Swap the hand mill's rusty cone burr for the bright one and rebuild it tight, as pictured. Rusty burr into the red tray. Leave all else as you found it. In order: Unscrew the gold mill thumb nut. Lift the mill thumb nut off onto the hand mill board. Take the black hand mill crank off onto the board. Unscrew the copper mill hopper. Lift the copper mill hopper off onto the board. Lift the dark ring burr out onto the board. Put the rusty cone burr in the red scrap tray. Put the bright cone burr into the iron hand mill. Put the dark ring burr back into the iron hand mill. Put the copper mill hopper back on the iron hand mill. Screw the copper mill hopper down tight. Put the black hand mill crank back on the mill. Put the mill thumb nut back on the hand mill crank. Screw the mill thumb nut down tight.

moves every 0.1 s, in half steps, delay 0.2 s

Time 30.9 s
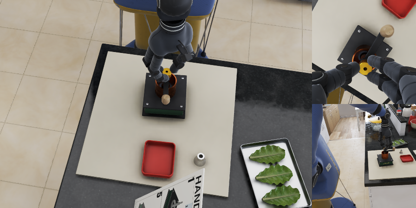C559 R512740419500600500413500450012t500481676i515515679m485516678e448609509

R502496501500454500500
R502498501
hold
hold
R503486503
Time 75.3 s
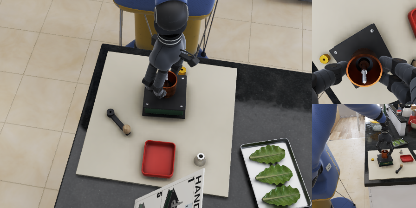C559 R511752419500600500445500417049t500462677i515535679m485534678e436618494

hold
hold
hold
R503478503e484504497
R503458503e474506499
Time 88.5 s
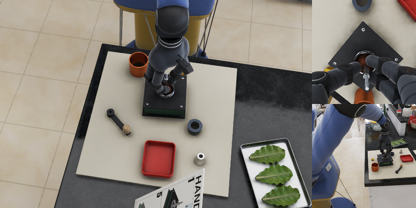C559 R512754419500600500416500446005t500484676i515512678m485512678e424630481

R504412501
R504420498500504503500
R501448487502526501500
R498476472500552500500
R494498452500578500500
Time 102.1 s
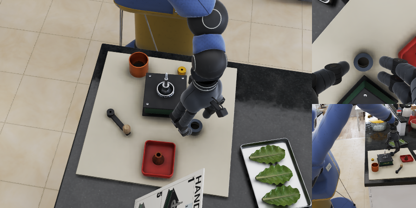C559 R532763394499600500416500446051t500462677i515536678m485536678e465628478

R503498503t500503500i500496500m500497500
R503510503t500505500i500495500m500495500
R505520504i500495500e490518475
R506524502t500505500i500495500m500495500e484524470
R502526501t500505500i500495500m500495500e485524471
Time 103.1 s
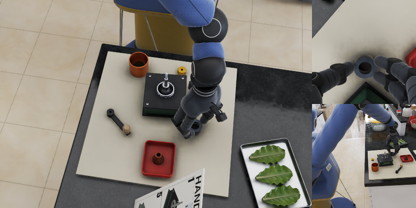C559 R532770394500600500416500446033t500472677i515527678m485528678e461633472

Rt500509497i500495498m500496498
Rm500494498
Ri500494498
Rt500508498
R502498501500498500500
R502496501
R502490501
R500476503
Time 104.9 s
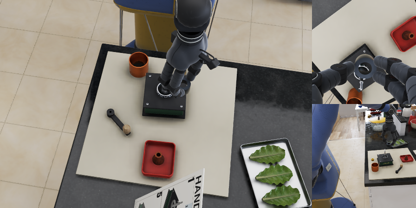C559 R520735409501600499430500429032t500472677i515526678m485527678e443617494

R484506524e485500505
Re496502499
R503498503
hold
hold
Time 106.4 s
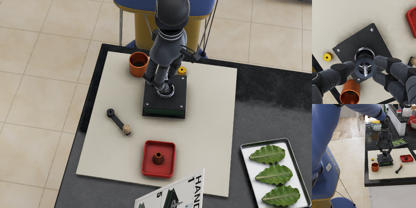C559 R511749419500600500437500423032t500472677i515526678m485527678e431621491

R502528501e496514480
R502520501e498510485
R502512501e496508489
R503504503e497504495
R502502504500498500500
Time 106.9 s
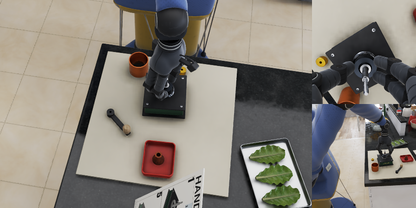C559 R511757419500600500437500423032t500472676i515526678m485527678e431624487

hold
hold
R502498501
hold
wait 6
Ri500494499
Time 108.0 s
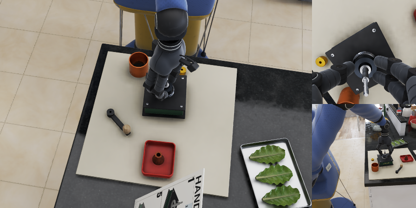C559 R511757419500600500437500422032t500472676i515527678m485527678e431624486

Rt500504499i500497500m500497500
R503502503t500499500i500501500m500501500
Rt500498500i500502500m500502500
R502498501t500497500i500503500m500503500
R502482501t500496500i500504500m500504500
R503462503t500491500i500508500m500508500
R503438503t500484500i500515500m500515500
R503422503
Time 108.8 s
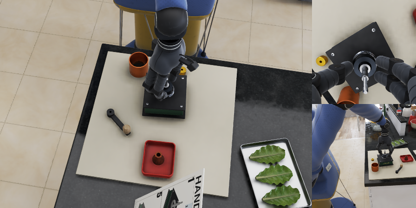C559 R511756419500600500437500422040t500468677i515531678m485531678e431624487

R503420503i500509500
R502430504
R491454519
R477480538
R460506561e436506521
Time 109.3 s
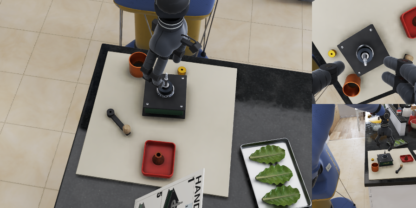C559 R511737420500600500437500422068t500454677i515545678m485545678e431618496

R448524574e410520511
R443540580
R448550577
R460556566
R471556551
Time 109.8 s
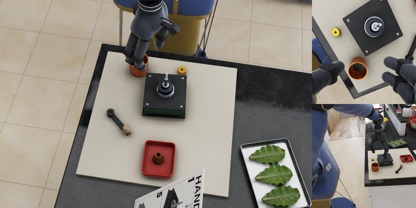C559 R498743437500600499437500422069t500453677i515545678m485545678e414619503

R481546531
R491536516
R499520507
R502506504
hold
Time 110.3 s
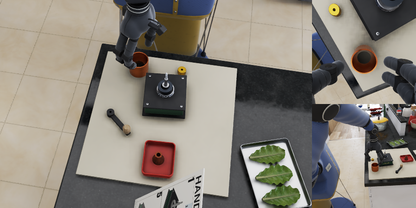C559 R492755446500600500437500422069t500453677i515545678m485545678e404624502

hold
R503514500t500504500i500496500m500496500e501506490
R504532498t500505500i500495500m500495500e503512479
R504540498t500505500i500495500m500495500e501516472
R503538500t500505500i500495500m500495500e500516473
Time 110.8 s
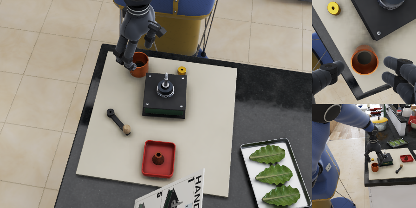C559 R492758446500600500437500422066t500455677i515543678m485543678e404624501

R502530501t500505500i500495500m500495500e497514479
R502520504t500505500i500495500m500495500e496510486
R503508503t500500499i500495500m500495500
Rt500499500i500499500m500495500
Rt500504499i500497499m500498499
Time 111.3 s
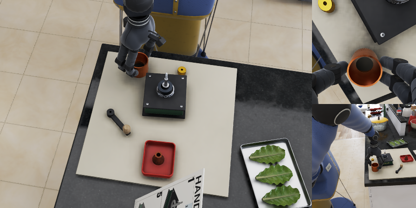C559 R492766446500600500437500422053t500461677i515537678m485537678e405627495

Rt500513498i500493499m500495499
Rt500520495i500488497m500490497
Rt500519495i500487497m500488497
Rt500519495i500485496m500486497
hold
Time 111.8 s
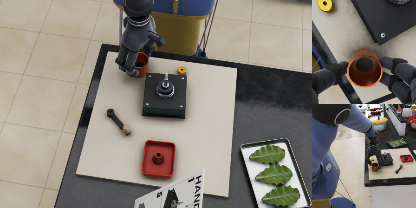C559 R492766446500600500437500422049t500463676i515536678m485535678e406628494

R502496501
R502488501i500485497
R502476501
R504448501500496500500
R507422498500492500500e497474546
R512402489500490500500e506466553
R517394480500486500500e517464547
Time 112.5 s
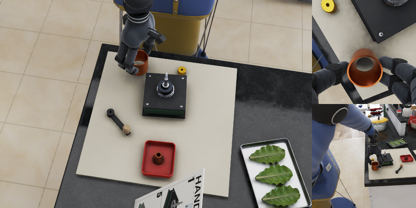C559 R492761446500600500438500421049t500464676i515536678m485535678e405626498

R526396467500484500500e533466535
R535404454502486501500
R548424436502486501500
R556444424499484502500
R556472424499484502500
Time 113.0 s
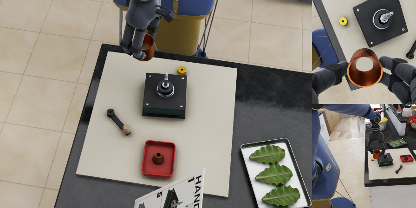C559 R497735439500600500448500414049t500464676i515536678m485535678e411617509

R551492433499486502500
R538506451498488499500
R525512469498490499500
R512508486
hold
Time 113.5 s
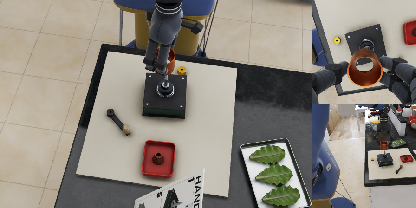C559 R510729421500600501460501408049t500464676i515536678m485535678e430615501

R503498503
hold
R502500501
R503514503
R503530503
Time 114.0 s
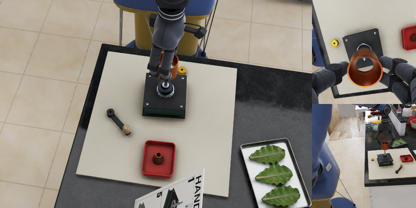C559 R511730419500600500462500407049t500464676i515536678m485535678e431616499

R503540503
R503540503
R503542503e499514480
R503542503e500514479
R503538503
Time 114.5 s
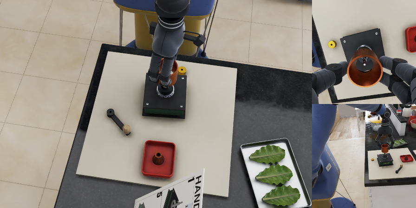C559 R511738419500600500462500407049t500464676i515536678m485535678e430619494

R503536503
R502532501
R502526501
R503516503
R503510503
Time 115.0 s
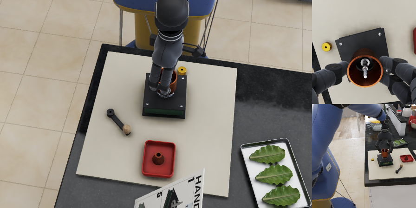C559 R511749419500600500462500407049t500464676i515536678m485535678e430623489

hold
hold
hold
hold
R503500503500510500500
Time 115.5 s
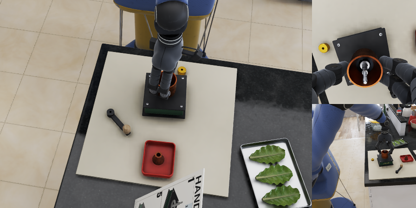C559 R511752419500600500462500407049t500464676i515536678m485535678e429624488

R503500503500524500500
R503502500500544500500
R503502500500562500500
R503500500500580500500
R503502500500594500500e481526473
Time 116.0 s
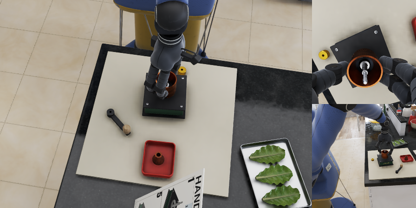C559 R512752419500600500442500419049t500464676i515536678m485535678e428625486

R503502500500602500500
R503500500500604500500
R503500500498604499500
R503502500498604499500e483530474
R503502500500604500500
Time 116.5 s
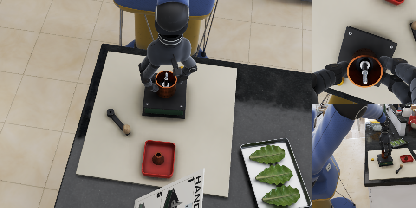C559 R512752419500600500400500492049t500464676i515536678m485535678e423631480

R503500500500604500500
R503502500500604500500
R503502500499604502500e487528475
R503500500499604502500
R503502500497604500500e484528478
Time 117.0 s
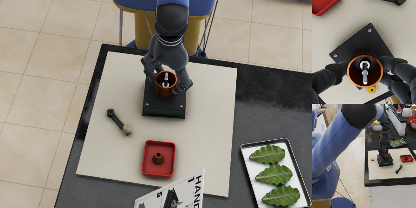C559 R512752418500600500435500576049t500464676i515536678m485535678e418639474

R502502501498604499500
R502500501498602499500
R503502500500598500500e490526481
R503502500499598502500
R503500503499600502500
